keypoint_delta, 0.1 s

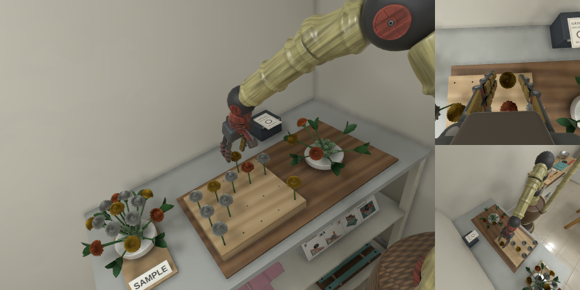R -64 610 777, -21 90 37, 87 0 49, 55. Base. Camera 761, -12 59 80, 98 20 0

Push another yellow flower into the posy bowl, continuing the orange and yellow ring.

R500521501499500500499500500 B500500500
